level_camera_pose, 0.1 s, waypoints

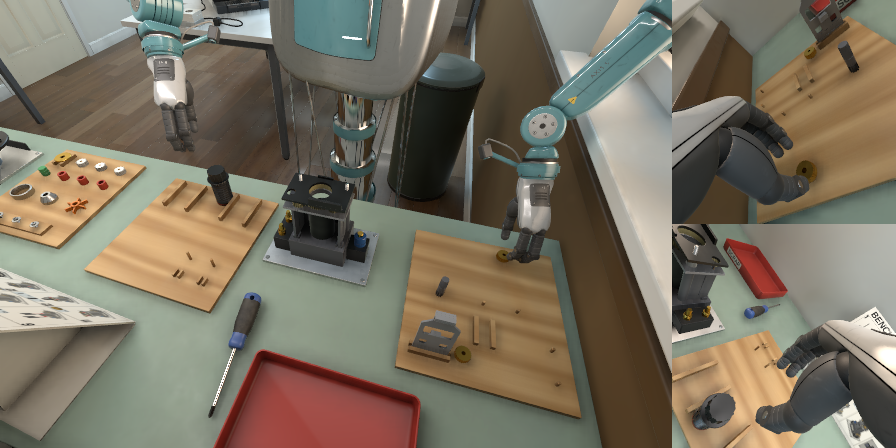R -281 364 561, 0 100 -1, 10 -1 -99, 50, tips 15 14 124, 21 80 126, 4 79 125. L 346 508 408, 0 100 0, 2 0 100, 36, tips 15 -22 124, 21 -72 125, 4 -72 125. Base. Camera 567, 0 74 67, 100 -1 0
R430591390500600499510499401050t500500500i500500500m500500500 L587627352500600500502500600036t500500500i500500500m500500500 B500500500

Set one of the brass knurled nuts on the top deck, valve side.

R430591390500600499510499400050 L586635352500600500502500600036
